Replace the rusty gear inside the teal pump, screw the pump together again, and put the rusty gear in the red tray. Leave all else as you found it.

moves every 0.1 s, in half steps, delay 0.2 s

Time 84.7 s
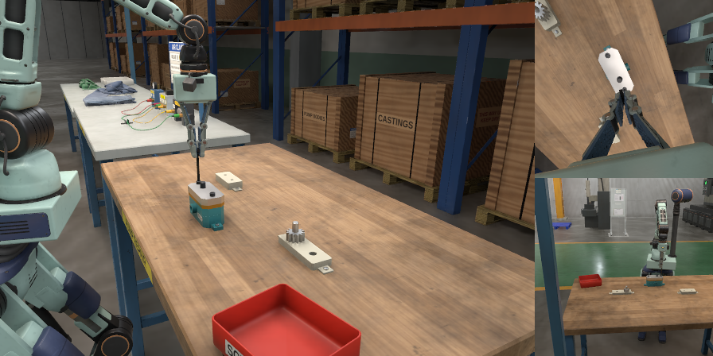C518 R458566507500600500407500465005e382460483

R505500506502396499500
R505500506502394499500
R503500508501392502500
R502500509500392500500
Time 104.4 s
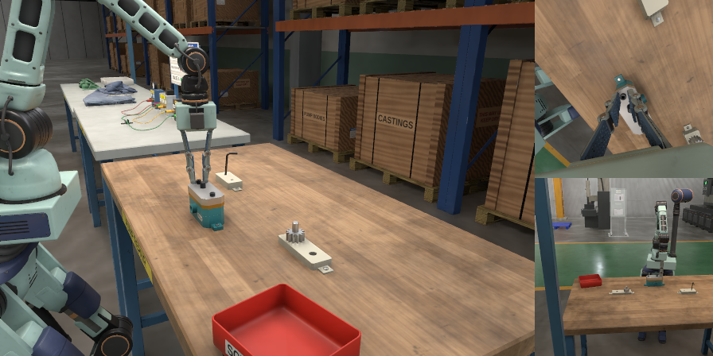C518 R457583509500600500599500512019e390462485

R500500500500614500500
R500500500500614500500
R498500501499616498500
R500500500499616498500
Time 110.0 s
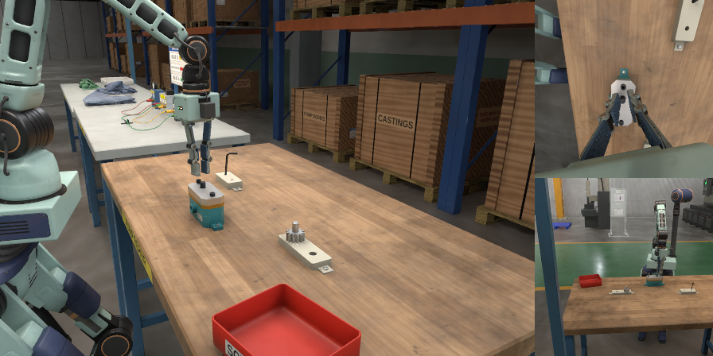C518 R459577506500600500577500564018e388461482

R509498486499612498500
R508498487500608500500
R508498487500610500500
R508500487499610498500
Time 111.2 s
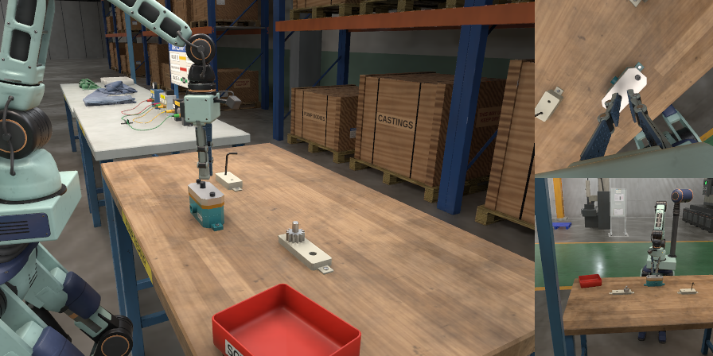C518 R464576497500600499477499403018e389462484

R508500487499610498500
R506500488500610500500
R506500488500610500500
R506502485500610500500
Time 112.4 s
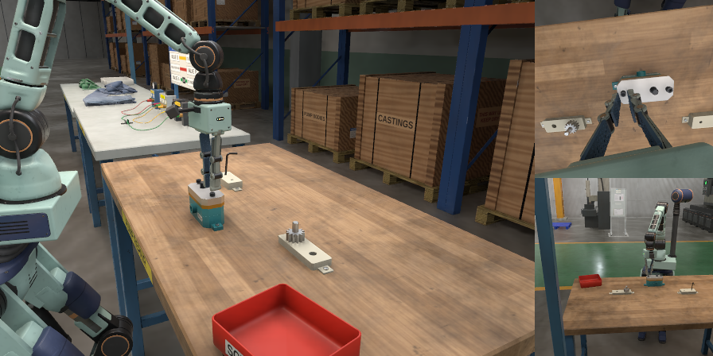C518 R468581487500600500443500582018e395463488

hold
hold
R500500500500450500491
R500500500500402500500
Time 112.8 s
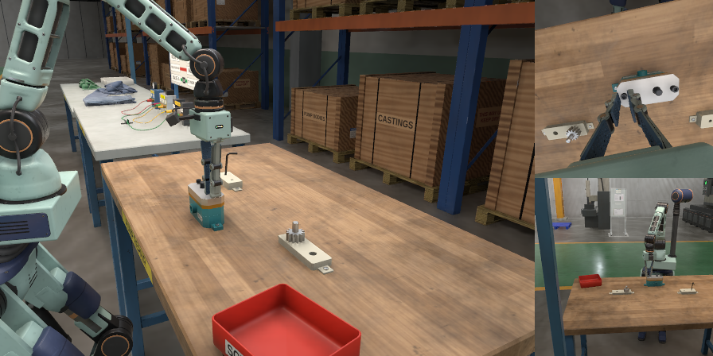C518 R469584486500600500446500584018e396464488

R500500500500386500500
R502498499500382500500
R502498499500384500495
R502498499500384500500
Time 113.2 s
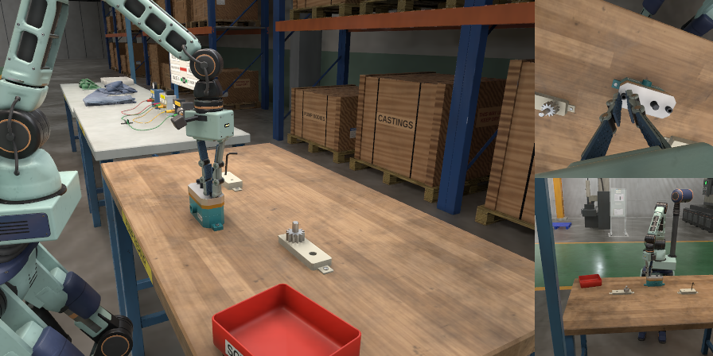C518 R468584487500600500409500541012e396464487

R502498499500384500500
R502498499500386500504
R503498498500386500500
R503498498500384500500
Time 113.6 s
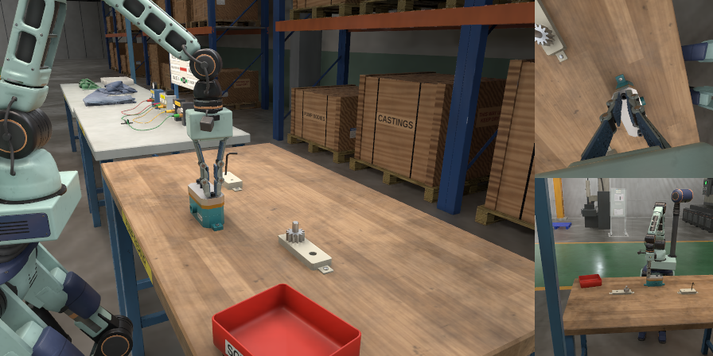C518 R468584487500600500410500456012e396464484

R503500498500382500500
R504500499500384500500e503500480
R504500499500384500500
R504500499500386500500
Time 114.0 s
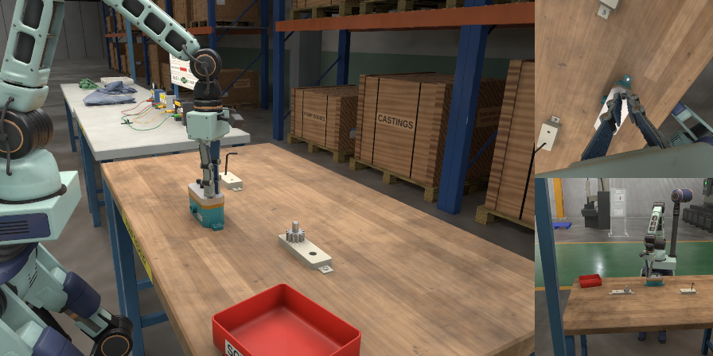C518 R468584487500600500475500403012e396464481

R503500500500384500500
R503500500500382500500
R503500500500384500500
R503500500500384500500
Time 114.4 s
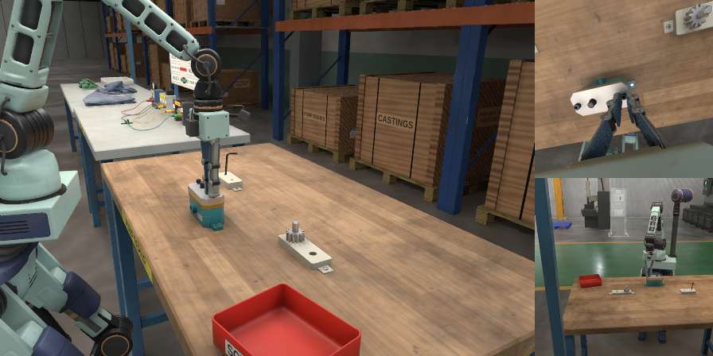C518 R468584486500600500558500419012e397464478

R503500500500384500500
R503500500500386500500
R503500500501384502500
R501500502501384502500
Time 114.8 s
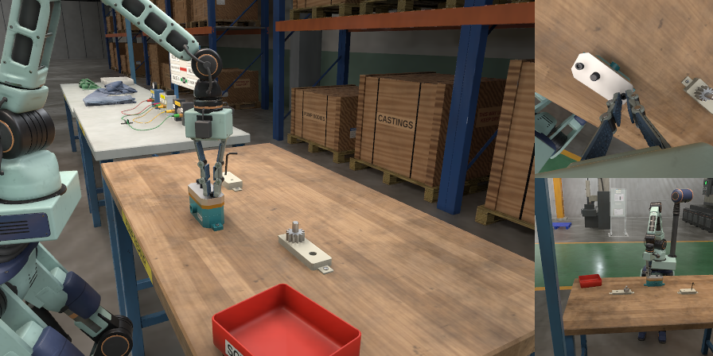C518 R468584486500600500600500492012e397464475

R500500500500386500500
R500500500500392500500
R500500500500432500500
hold
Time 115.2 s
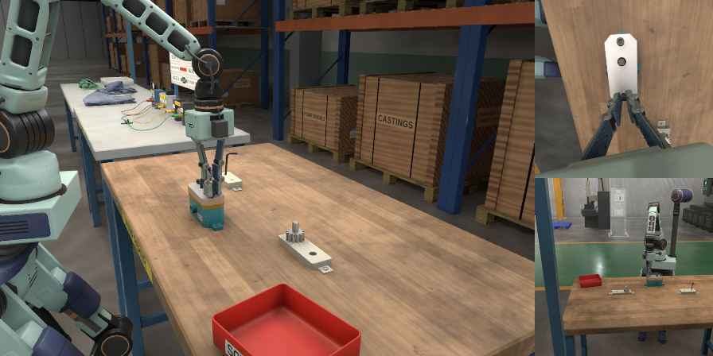C518 R469583486500600500570500571012e397465472

hold
R500500500500500500500
hold
R500500500500508500510
R500500500500548500506
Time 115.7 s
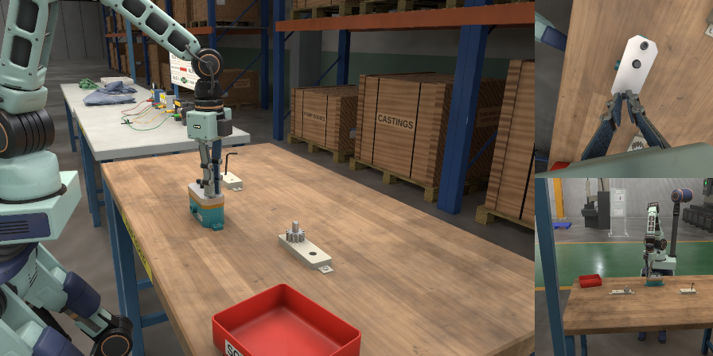C518 R469583487500600500546500589012e397465470

R500500500500592500500
R500500500500612500500
R500500500500614500500
R500500500499618498500
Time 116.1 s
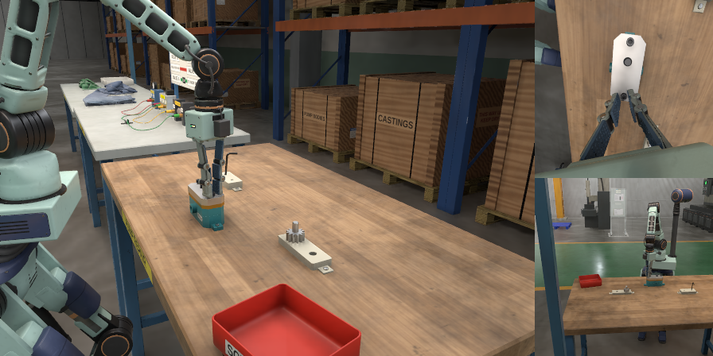C518 R469583486500600500574500567018e397464472

R500500500499618498500
R500500500500616500500
R500500500500614500500
R500498500500616500500
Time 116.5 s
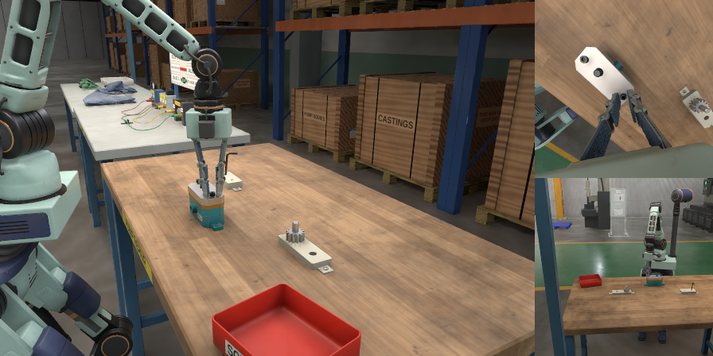C518 R469584486501600500599499487018e397464476

R498498501500616500500
R500500500500616500500
R501502502500614500500
R501500502500618500500
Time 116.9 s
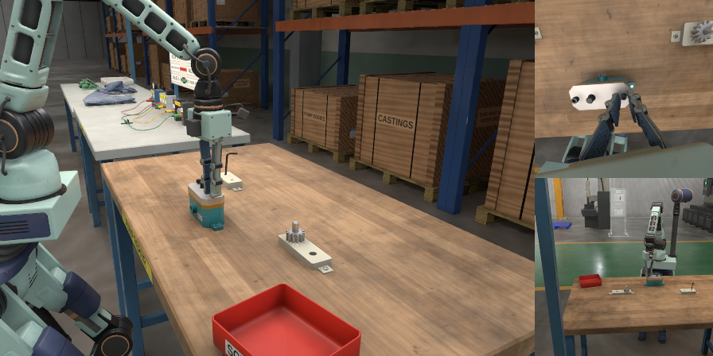C518 R468583486500600500553500415018e396464479

R500500500500616500500
R500500500500616500500
R500500500500616500500
R500500500500616500500
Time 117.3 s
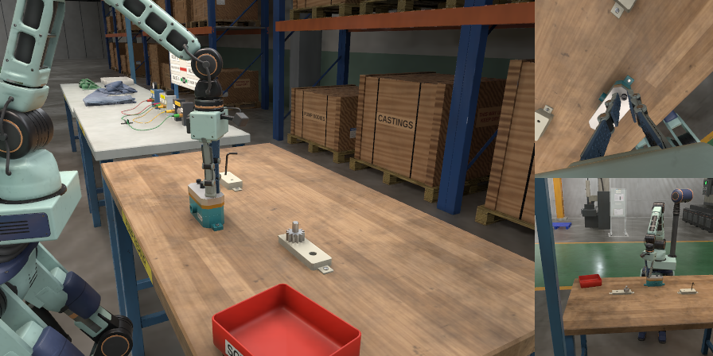C518 R469583486500600500470500405018e396464482

R500500500499614498500e498500504
R500500500499614498500
R500500500500618500500
R500500500500618500500
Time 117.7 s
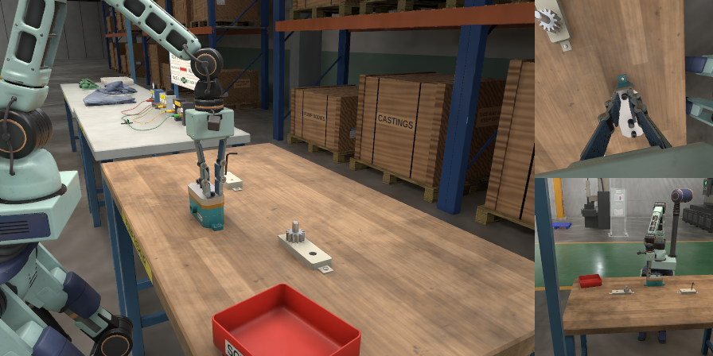C518 R469583487500600500408500461018e396464484

R500500500500614500500
R500500500500616500500
R500500500500598500491
R500500500500518500500
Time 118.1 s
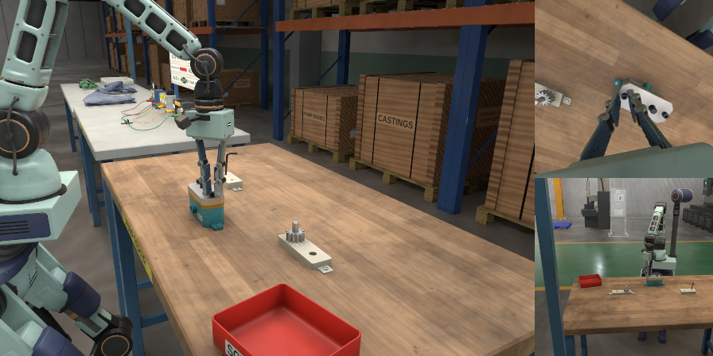C518 R469583486500600500412500547018e396464486

R500500500500434500500
R500500500500394500500
R502500499500382500495
R500500497500384500495
